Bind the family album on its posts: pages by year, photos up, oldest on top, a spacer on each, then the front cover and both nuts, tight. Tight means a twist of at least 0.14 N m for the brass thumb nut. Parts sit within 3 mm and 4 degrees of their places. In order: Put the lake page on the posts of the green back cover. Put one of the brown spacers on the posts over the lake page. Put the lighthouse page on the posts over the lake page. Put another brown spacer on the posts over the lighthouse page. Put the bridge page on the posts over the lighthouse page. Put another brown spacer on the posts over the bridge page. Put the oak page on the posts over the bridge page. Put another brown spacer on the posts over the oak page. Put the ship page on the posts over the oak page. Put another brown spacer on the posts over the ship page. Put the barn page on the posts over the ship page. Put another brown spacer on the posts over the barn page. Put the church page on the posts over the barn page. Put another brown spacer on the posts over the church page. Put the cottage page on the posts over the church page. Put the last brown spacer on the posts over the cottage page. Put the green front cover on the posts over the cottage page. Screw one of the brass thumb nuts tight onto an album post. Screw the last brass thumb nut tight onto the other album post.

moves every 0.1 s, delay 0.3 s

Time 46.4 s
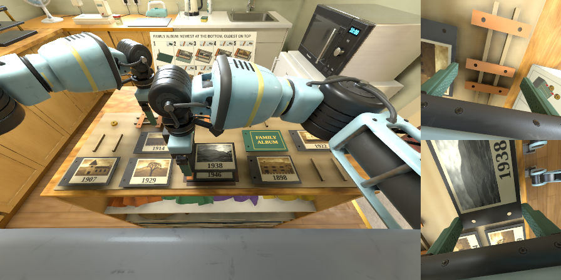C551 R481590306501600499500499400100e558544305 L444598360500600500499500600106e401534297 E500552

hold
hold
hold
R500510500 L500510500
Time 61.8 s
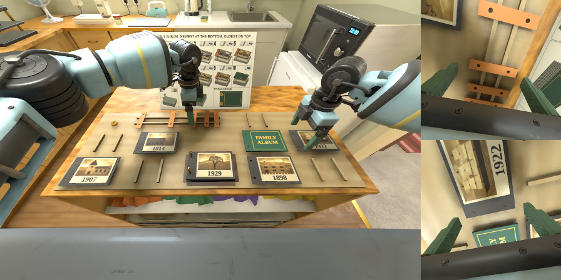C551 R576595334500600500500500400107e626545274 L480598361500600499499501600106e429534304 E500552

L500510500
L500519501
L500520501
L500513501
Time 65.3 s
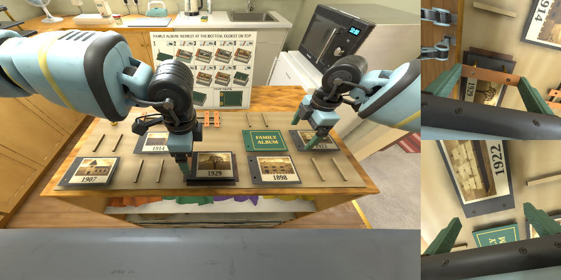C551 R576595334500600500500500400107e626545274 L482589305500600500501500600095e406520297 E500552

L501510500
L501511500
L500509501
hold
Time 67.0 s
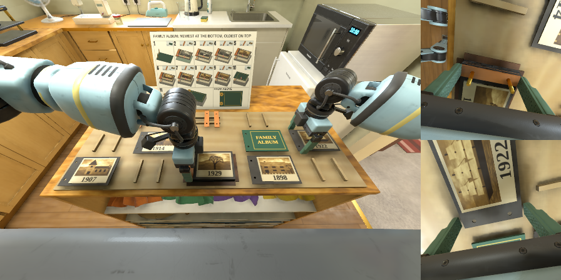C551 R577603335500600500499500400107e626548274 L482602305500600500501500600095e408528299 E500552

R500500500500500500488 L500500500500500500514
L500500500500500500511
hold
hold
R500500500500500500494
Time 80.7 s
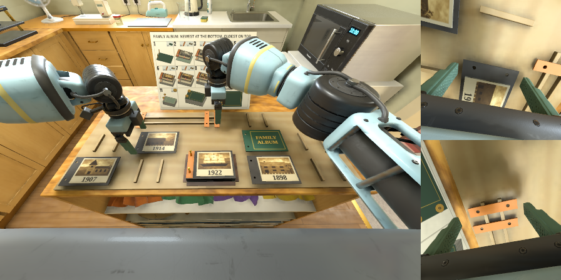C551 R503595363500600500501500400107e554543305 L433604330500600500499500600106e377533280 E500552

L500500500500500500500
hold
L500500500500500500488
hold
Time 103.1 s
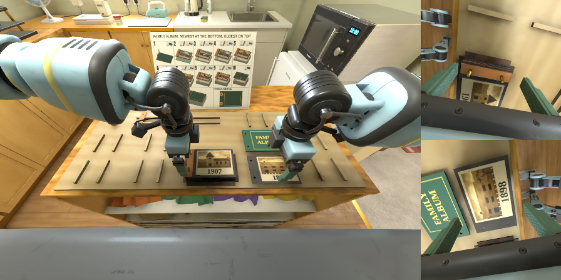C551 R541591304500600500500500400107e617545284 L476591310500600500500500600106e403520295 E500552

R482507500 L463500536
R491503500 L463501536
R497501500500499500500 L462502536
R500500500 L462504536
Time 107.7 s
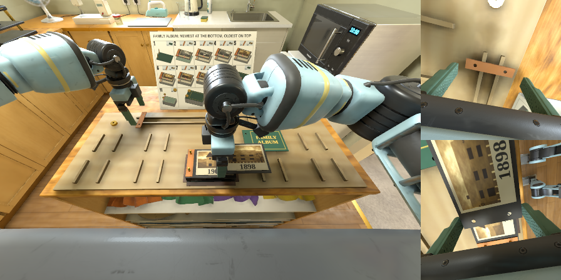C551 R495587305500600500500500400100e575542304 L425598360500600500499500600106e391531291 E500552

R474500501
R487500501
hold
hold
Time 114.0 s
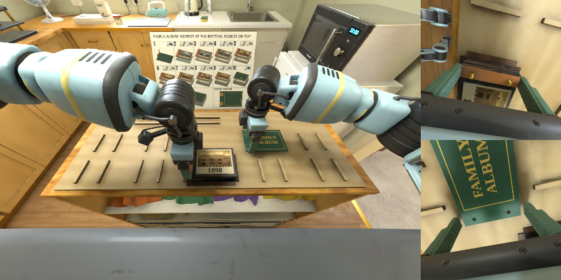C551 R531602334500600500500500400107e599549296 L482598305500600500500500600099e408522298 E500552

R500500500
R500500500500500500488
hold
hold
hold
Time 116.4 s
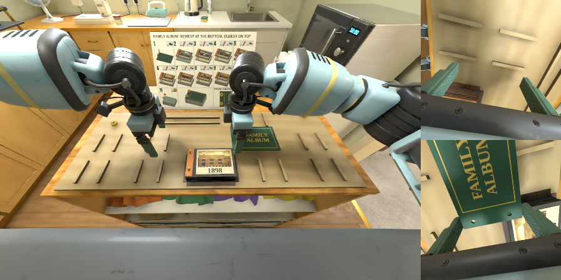C551 R510589322500600500500500400100e586543301 L449590325500600500500500600084e385523285 E500552

R454497475e459494506 L452508529e489505491
R456499476 L452509529500500500500
R464501481 L453511528
R474500487500500500500 L453511528
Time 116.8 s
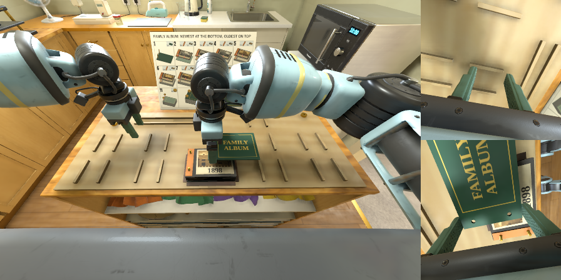C551 R493587313500600500500500400100e570541305 L430593336500600500500500600041e378527280 E500552

R487500493 L453511528
L455510527
R500500500 L463509523
L474506517
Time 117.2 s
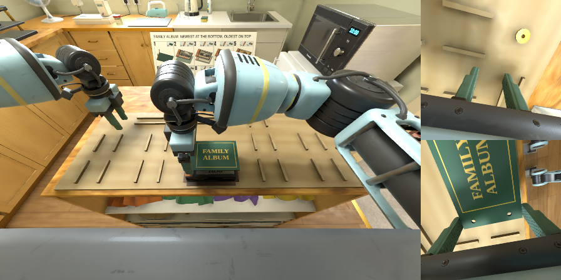C551 R481587306500600500500500400100e558541305 L407598349500600500500500600041e376531279 E500552

L486504509
L496501503
hold
L501500500500499500500
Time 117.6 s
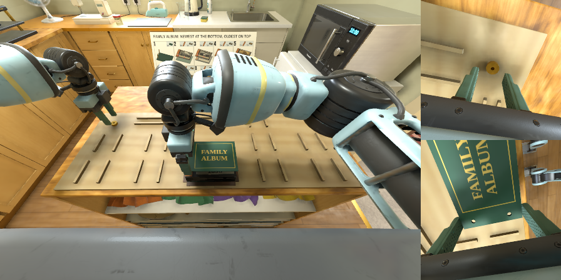C551 R481587306500600500500500400100e558541305 L397601355500600500500500600041e378534281 E500552

L500500500
hold
R500501500
R500505499500500499500
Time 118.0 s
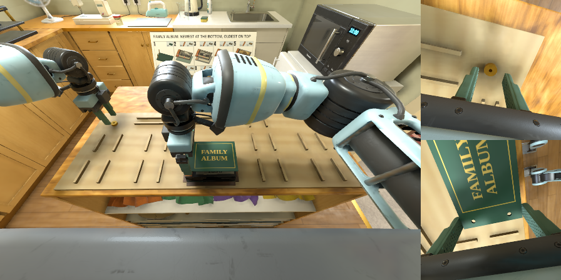C551 R481587306500600500500500400100e558541305 L397601355500600500499500600041e378534281 E500552

R500510499499500498500
R500511500
R500509500
hold
R500501500
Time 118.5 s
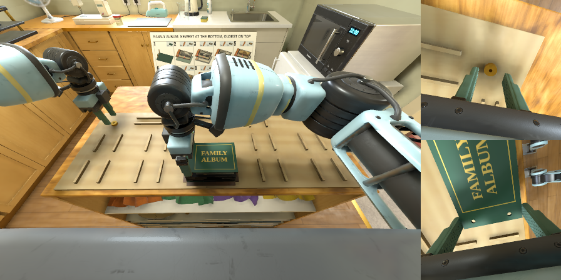C551 R481590306502600499500499400100e557543305 L397601355500600500499500600041e378534281 E500552

hold
hold
R500505500 L500510500
R500510500 L501519500e501505501
R500508500 L500519500e501505501
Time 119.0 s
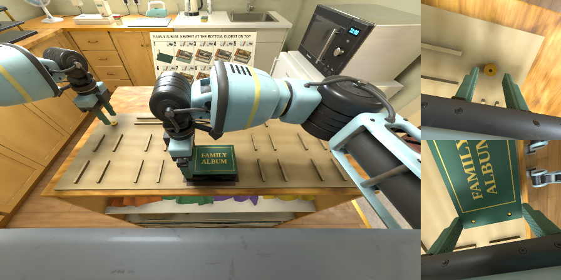C551 R481592306502600499500499400100e557543305 L397601355500600500499500600041e378534281 E500552

L500512501e501503501
L500507500
L500504500
L500501500
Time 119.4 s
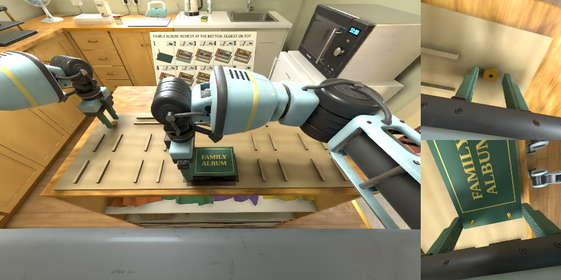C551 R481594306502600499500499400100e557545305 L397607355500600500499500600041e378536282 E500552

hold
L500501500500500500474
hold
hold
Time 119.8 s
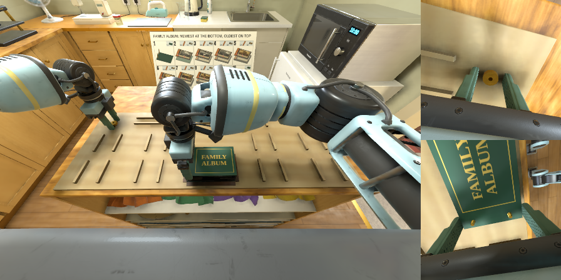C551 R481594306502600499500499400100e557545305 L397608355500600500499500600041e378536282 E500552

hold
hold
hold
hold
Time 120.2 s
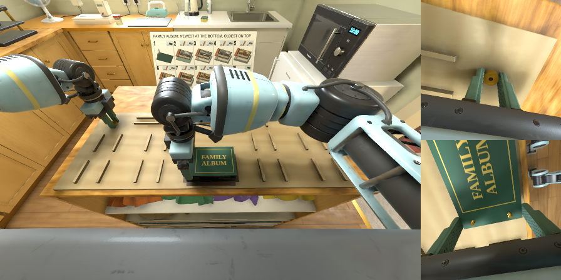C551 R481594306502600499500499400100e557545305 L397608355500600500499500600024e378536282 E500552

hold
hold
hold
hold
R500500500500500499514
R500500500500500499506
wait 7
R502490502 L501492500
R505481504 L504483498501498500500
R514481507 L512479494501485500500
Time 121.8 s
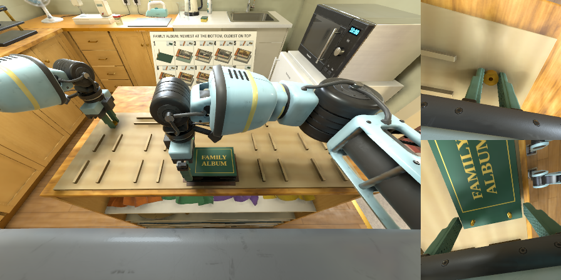C551 R481594306502600499500499400106e557544305 L397608355500600500499500600024e378536282 E500552

R524488511 L522481489500472500500
R536494518 L532484484499464500500
R544498523500500501460 L539488481499461499500
R548500525499500501460 L543490479500460499500e502488500
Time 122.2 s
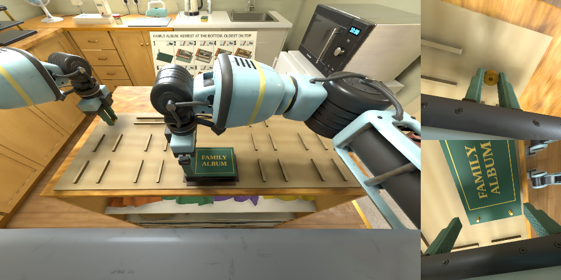C551 R485588308502600499500499400106e563541305 L401601353500600501484499599024e377533280 E500552

R549501526499500500460 L545490478500460500500e505486502
R549500525500500500460 L545489478500460500500e508488504
R550500525500500500471 L544491478500459499500e510488506
R549500526 L544492478500459499500
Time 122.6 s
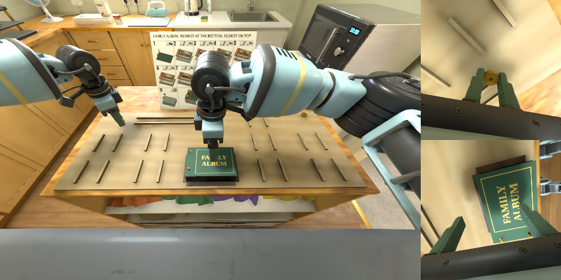C551 R504587318501600499500499400079e581541303 L418596345500600501433499574024e378527280 E500552

R549501526 L544493478500460499500
R549502526 L544494478500460499500
R549502525500500500500 L545496478500460499500e521487512
R549504525 L546499478499460499500e526486514
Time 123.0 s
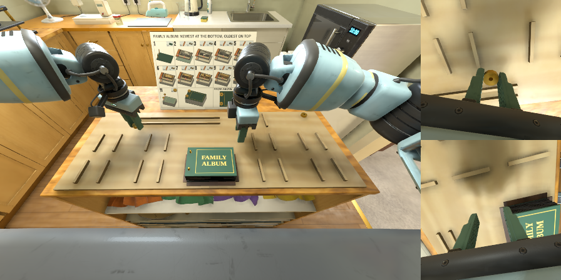C551 R525587330501600499500499400042e596542297 L437592335499600501403499523024e383523283 E500552

R549506526 L545500478500460499500
R549507526500500500500 L545500477500459499500
R548508525 L544499478500460499500
R548509525 L544500478500460499500
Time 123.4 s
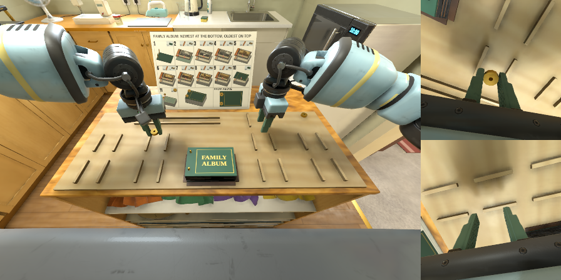C551 R547588341501600499500499400042e606543292 L457591326500600501406500465024e393517289 E500552

R549509525500500500500 L543500479500461500500
R549508525 L535500483500469500500e533489508
R549508526 L525500488500478499500e524491504
R548508526 L513500493500489499500
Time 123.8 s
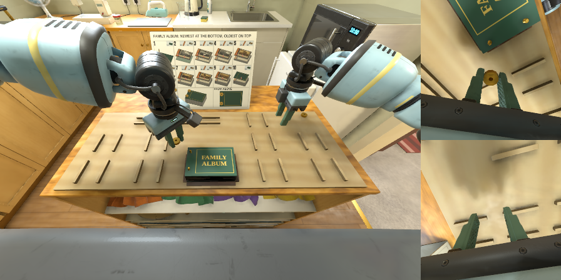C551 R570592354501600499500499400042e611544289 L478591315499600501448500415024e408513294 E500552

R545507525
R537505521501500500500
R528504516
R515502509
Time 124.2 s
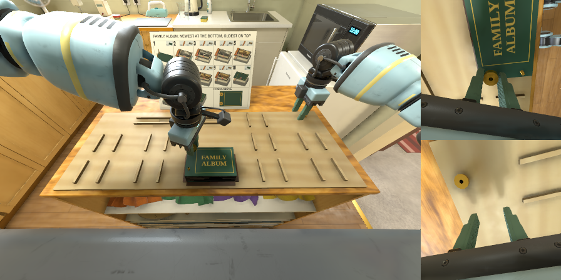C551 R589595364500600499500499400042e608545290 L485590312499600501466501406024e414510295 E500552

hold
L500500500500499500500
R499500500500500500500
hold
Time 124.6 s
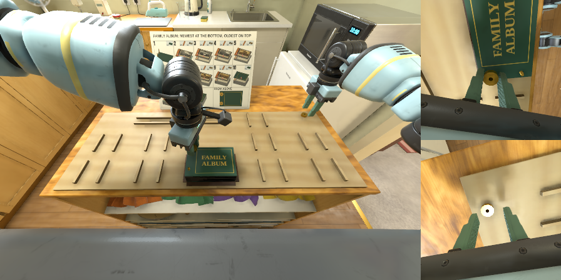C551 R599597369500600500500500400042e605545292 L485590312499600501466501406024e414510295 E500552

hold
L494502502499500499500
L489503504
L491505503
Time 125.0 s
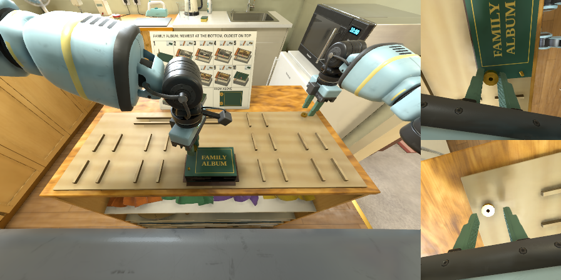C551 R599597370500600500500500400042e605545292 L485591312499600501467501406024e414510295 E500552

L497505501
L501505500
L501504500
hold
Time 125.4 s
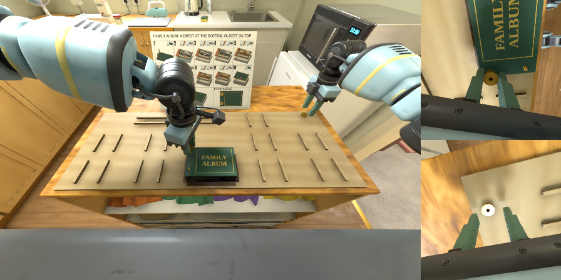C551 R599597370500600500500500400042e605545292 L482592313500600500467500406024e411512295 E500552

hold
hold
L500502500
L500504500500504500500
L500503500500524500500
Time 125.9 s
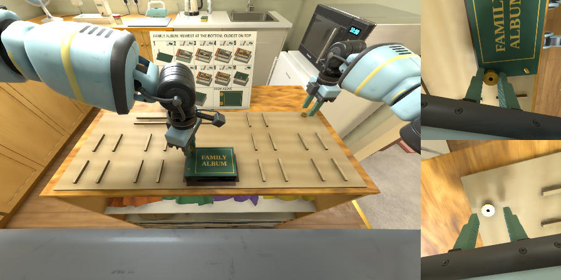C551 R599597370500600500500500400042e605545292 L482593313500600500467500406024e411512295 E500552

L500501501500546500500
L500500500500556501500e496508502
L500500500500558501500
R500500500 L500501500500558501500
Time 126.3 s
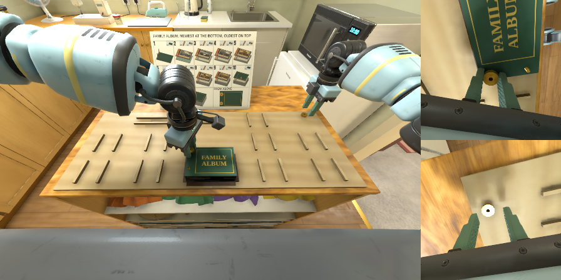C551 R599597370500600500500500400042e605545293 L482594313500600500445500416024e410515296 E500552

L500501500500557501500e498508502
L500501500500557501500
L500501500500558501500
L500501500499558501500e498506501
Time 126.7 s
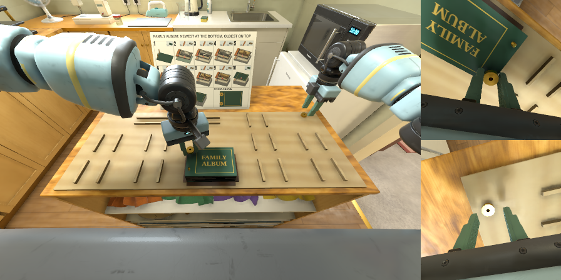C551 R599597370500600500500500400042e605545293 L482595313500600500400500497024e410519297 E500552

L500501500499558501500
L500501500500557501500
L500501500500558500500e499506501
L500501500500558500500
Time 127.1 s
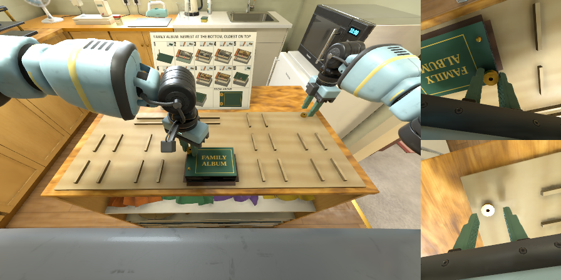C551 R599598370500600500500500400042e605545293 L482595313500600500426500567024e409522298 E500552

L500501500500558500500
L500501500500558501500e500504501
L500501500500558501500
L500501500500558500500
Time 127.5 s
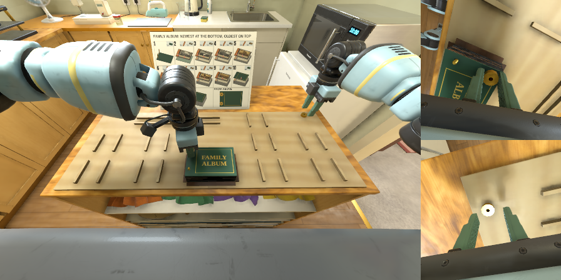C551 R599597370500600500500500400042e605545293 L482595313500600500502500600024e408525298 E500552

L500501500500558500500
L499501500500557501500e498503500
L499501500500557501500
L499501500500558501500
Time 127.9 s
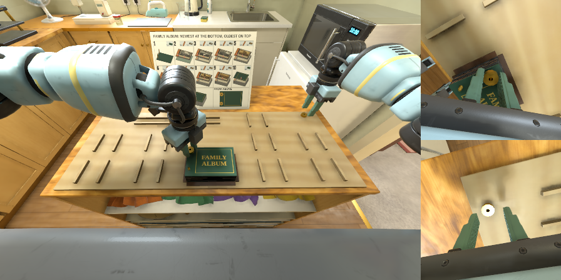C551 R599597370500600500500500400042e605545293 L482595313500600500577500563024e407527298 E500552

L499501500499558501500
L499501500500558501500e499502500
L499501500500558501500
L499501500500558501500
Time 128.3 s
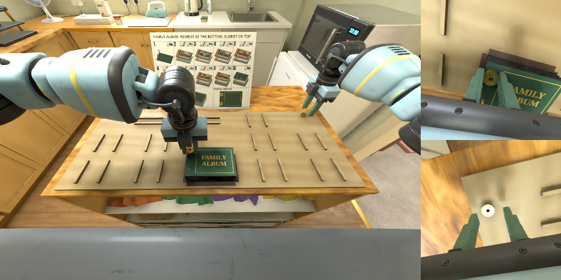C551 R599598370500600500500500400042e605545293 L482595313501600500599499483024e406530299 E500552

L499501500500554501500
L499501500500534501500
hold
hold
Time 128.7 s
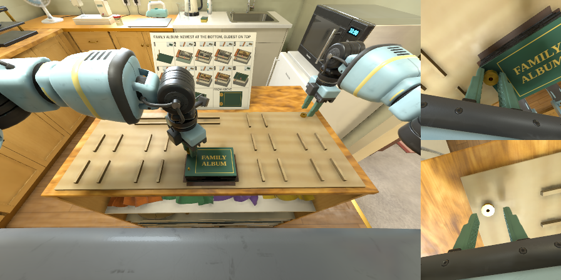C551 R599598370500600500500500400042e605545293 L482595313501600500551499414024e406532299 E500552

hold
L499501500500500501515
L499501500500500501507
hold
